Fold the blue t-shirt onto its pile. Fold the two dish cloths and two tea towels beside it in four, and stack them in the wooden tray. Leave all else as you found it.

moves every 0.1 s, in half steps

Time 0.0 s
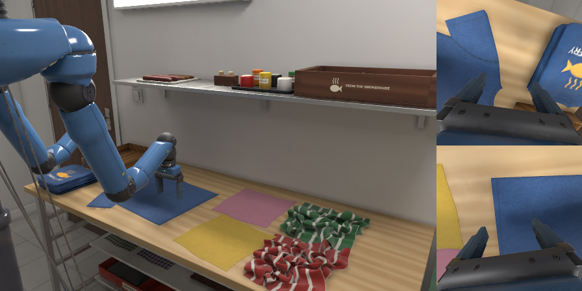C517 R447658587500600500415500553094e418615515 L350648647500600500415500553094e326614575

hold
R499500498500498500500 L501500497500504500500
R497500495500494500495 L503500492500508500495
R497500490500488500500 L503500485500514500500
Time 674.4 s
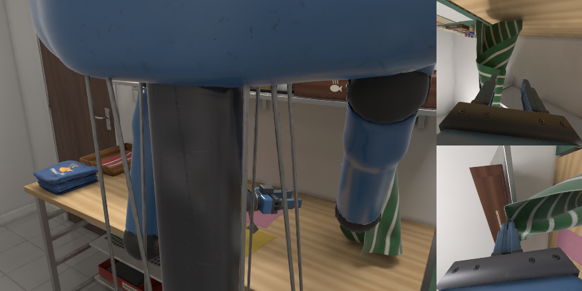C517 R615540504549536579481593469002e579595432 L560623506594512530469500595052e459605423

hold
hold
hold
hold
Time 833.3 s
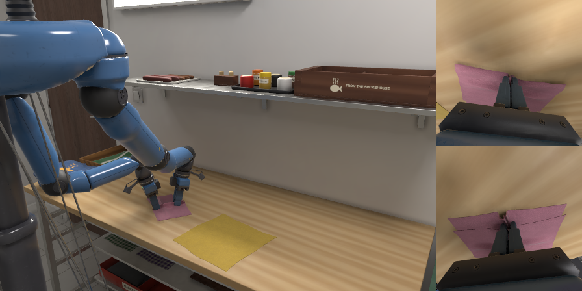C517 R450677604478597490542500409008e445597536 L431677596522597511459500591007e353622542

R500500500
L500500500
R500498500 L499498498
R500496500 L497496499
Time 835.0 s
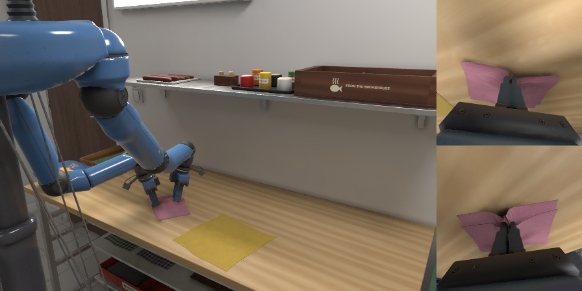C517 R450671604477597490540500409008e444599534 L430672596524597510461500592003e353622542

R502472499 L500472500
R502472499 L499472498
R500470500 L499470498
R500468500 L500470500
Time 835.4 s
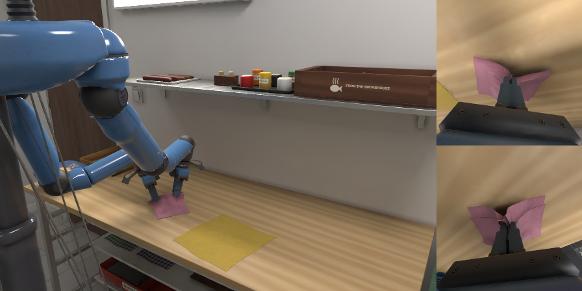C517 R450665604477597490540500409008e444600533 L431665596524597510461500592003e353622543

R502466499 L498466501
R502462499500502500500 L498464501
R503458501500504500500 L499460503500504500500
R504456503498506501500 L500456504500506500500
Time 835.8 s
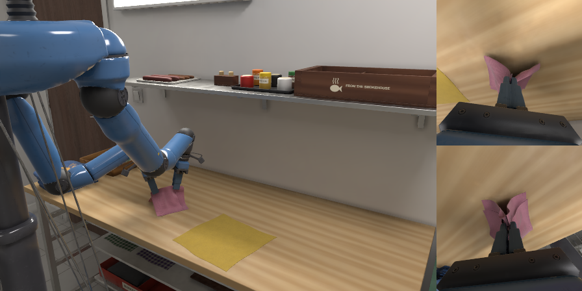C517 R451657604477597491539500408008e444601532 L430658596524597510462500593003e355621544

R505454502500508500500 L501456506500508500500
R506456504500510500500 L502458508501508502500
R505462502500510500500 L502462508499510503500
R506468504500510500500 L501468511498510501500
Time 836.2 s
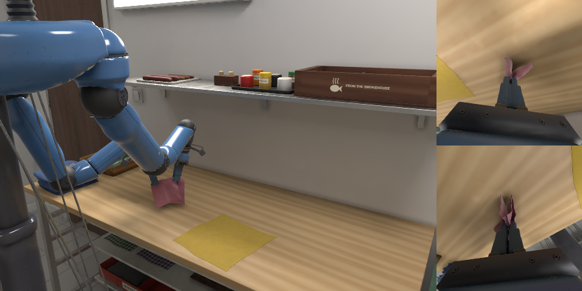C517 R452647605477597492532500405008e444600533 L431648598524597508470500595003e358620547

R507474505501512502500 L502476513501510502500
R508478507503512501500 L504478516504514503500
R507480510505514502500 L504482521505516502500
R507482514506518504500 L504482525505516502500
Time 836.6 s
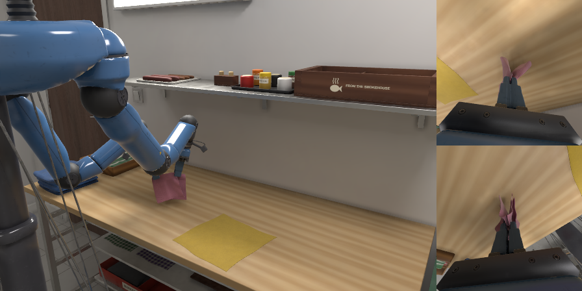C517 R453643607474597497522503402008e446600533 L432644603524597508480497598003e361619550

R508482516508520503500 L504482529508518503500
R509482518508520503500 L504484534511520503500
R508484520511520503500 L505486536512522505500
R510486524513522503500 L506486538512522505500
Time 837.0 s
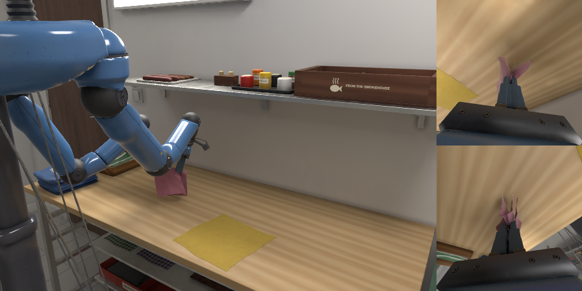C517 R455639610473596507508509401008e447600532 L433641609523597511494490599003e365616555

R510488524513524503500 L508486541513522503500
R508488525513524503500 L508488543514524502500
R508490525513524503500 L508490543514524502500
R510492524513522500500 L509492545514522502500
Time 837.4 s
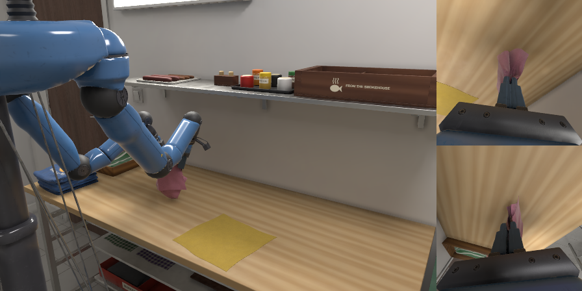C517 R457637617474594522487520403008e448601530 L435638620524596517514480597003e368614559

R510494524513522500500 L509494545512522501500
R509496527511522499500 L511494544512522501500
R509496527511522499500 L511496544513522500500
R510496529513522498500 L513496547513522498500
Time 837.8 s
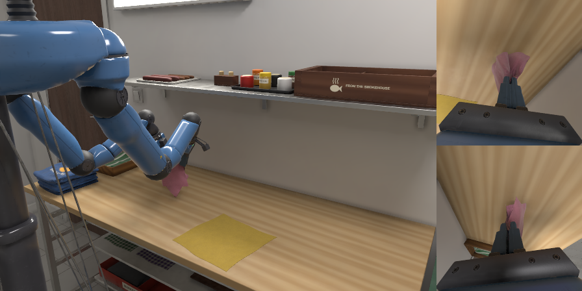C517 R459636623479591535471528408008e447602529 L438637629527594521530471591003e370611563

R509496531512522496500 L514496549513522498500
R509498531512524496500 L516498548513522498500
R510498533512524496500 L517498550514522497500
R509498536511522495500 L518496553513522495500
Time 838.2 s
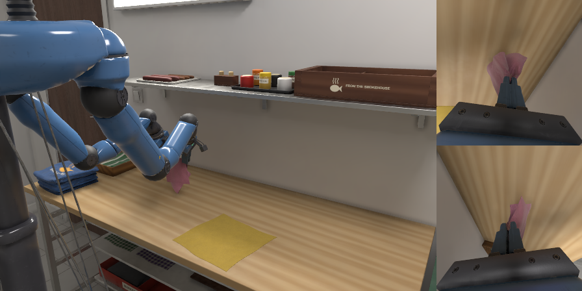C517 R461636629487589544458536416008e446603529 L442636639532592524542464583003e372608569

R510498537512524494500 L519496555513522495500
R511498539512524494500 L520496557513524495500
R510498542510524493500 L521498559512524494500
R511496544510524493500 L523498558512522494500
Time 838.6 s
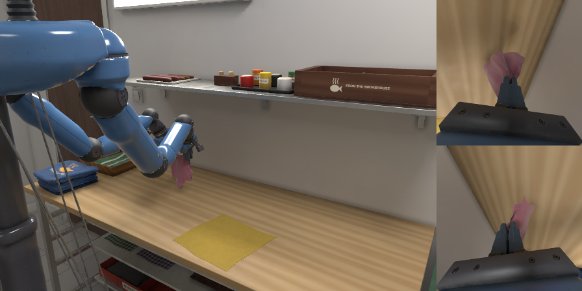C517 R463635640502585553444545430008e443601531 L447636653541588525556454569003e374603576

R511498544512524492500 L524496560512524494500
R511498544511524490500 L524496560513524491500
R509498540509522491500 L521496554512520492500
R507498532507518492500 L518498545510516493500
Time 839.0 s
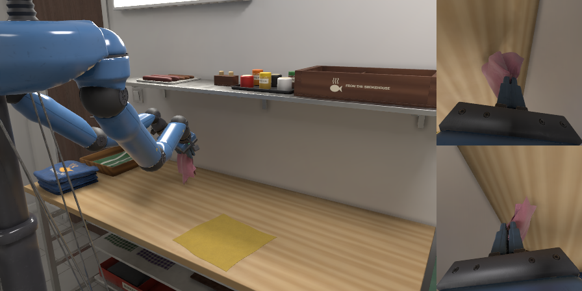C517 R466635649517580558437554444008e441597536 L452636665550583524564446555003e376595585

R506498524506514495500 L515498533506512495500
R504498516503508496500 L509498522504508495500
R501498506501504497500 L506496512504504498500
L502498504
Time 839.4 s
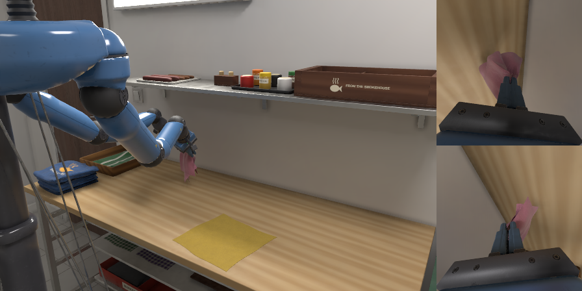C517 R466635652522578558435556449008e440595539 L454635669553581524565443550003e377589589

hold
hold
hold
hold
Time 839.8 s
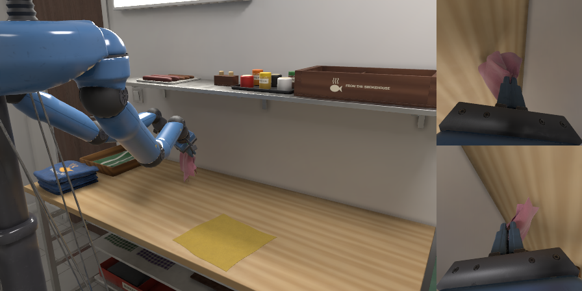C517 R466635652522578558435556449008e440595539 L454636669553581524565443550003e377589589

R502500499
hold
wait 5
L497500499
R497500495500500504500 L495498494499500503500
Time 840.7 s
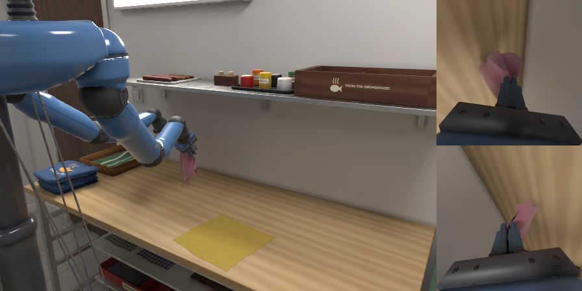C517 R466635652522578558435556449008e440595539 L454636669553582524565443550003e377589589

R493502490499498507500 L490498489497500504500
R490504485501494511500 L486498485495500507500
R485506480501494515500 L480498479492500511500
R480508474498492519500 L476496472491500514500
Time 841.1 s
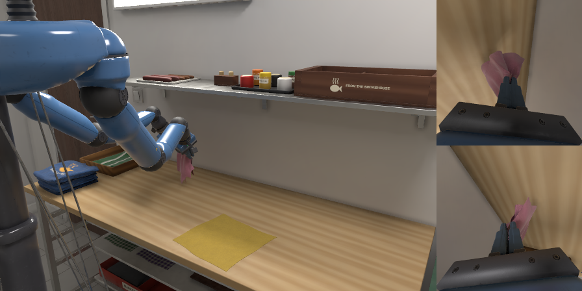C517 R464637649512580559431549447008e441597536 L450635665547586520569450553003e377591588

R476508472498490523500 L470498468489500514500
R474510471499492525500 L469498466488498515500
R473512469499492525500 L469496466489498517500
R473512469501492524500 L469496466489500517500
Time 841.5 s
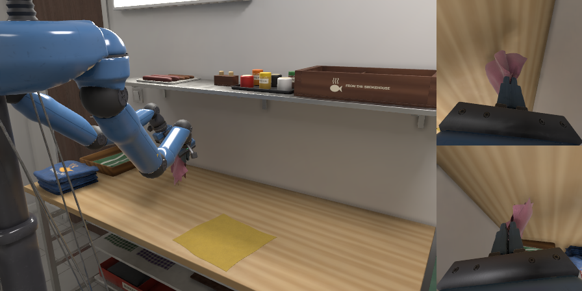C517 R458639642493580559427536442008e443602531 L444635658537592513573463557003e376593586

R470512468499492525500 L469498466488500515500
R468512469499494525500 L469496466488498515500
R468512469499494525500 L469496466486498516500
R466512468500494527500 L469496466486500516500
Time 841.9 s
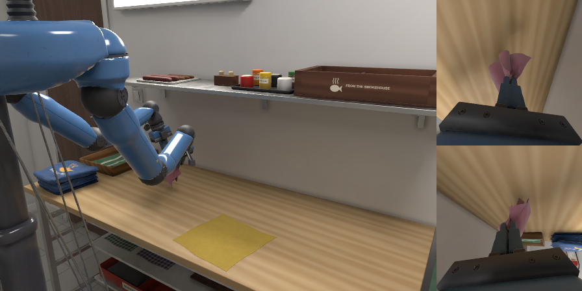C517 R451642636475577558424522438008e443606526 L437634650526596504576477561003e376595585

R466512468500496527500 L469496466489500517500
R465512466499496525500 L469496466489500517500
R463510467501496524500 L469496466488500515500
R466510473500498522500 L474496471489498513500
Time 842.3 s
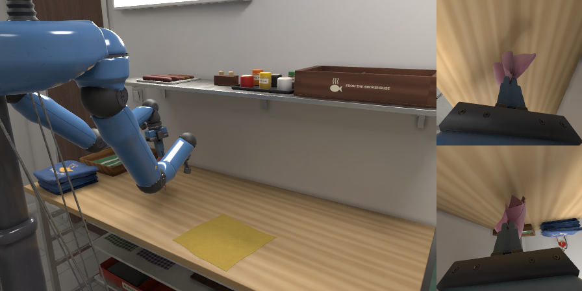C517 R443644629459571558423508436003e443610520 L430634643515599495577492563003e376596584

R470508477501498520500 L478496475490498512500
R478504484500498513500 L485496483493500508500
R485504488500498509500 L489498488494500505500
L493500495497500504500
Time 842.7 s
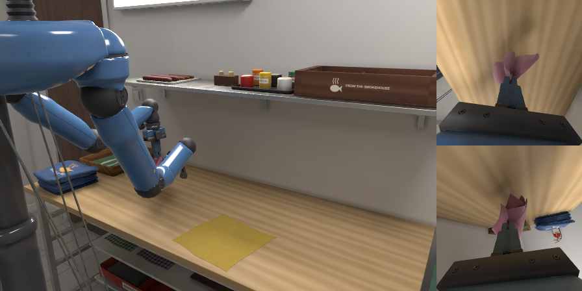C517 R438645626452566558424501436003e442612516 L427633640509599490577499563003e376596583

R498500496499500503500
L500498500
hold
R500500500
